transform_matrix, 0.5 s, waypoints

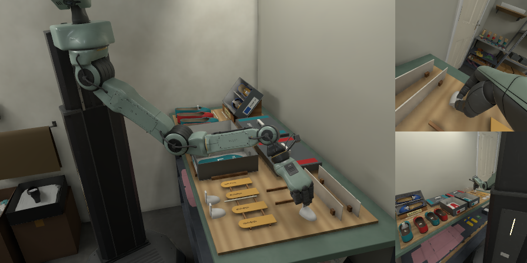R 711 472 65, 7 24 -97, 97 -26 0, 0, tips 19 45 148, 22 66 150, 8 51 86, -13 48 76. Base. Camera 1294 -286 767, -78 46 -41, 54 84 -7
matrix: 0.251 0.966 0.069 0.711 0.935 -0.260 0.241 0.472 0.250 0.004 -0.968 0.065; gripper: 0.000; thumb: 0.019 0.045 0.148; index: 0.022 0.066 0.150; middle: 0.008 0.051 0.086; ring: -0.013 0.048 0.076
base: 0.000 0.000 0.000

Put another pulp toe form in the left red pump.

matrix: 0.251 0.966 0.068 0.707 0.935 -0.260 0.241 0.468 0.250 0.004 -0.968 0.077; thumb: 0.020 0.050 0.147; index: 0.022 0.062 0.149; middle: 0.008 0.052 0.080; ring: -0.013 0.050 0.071
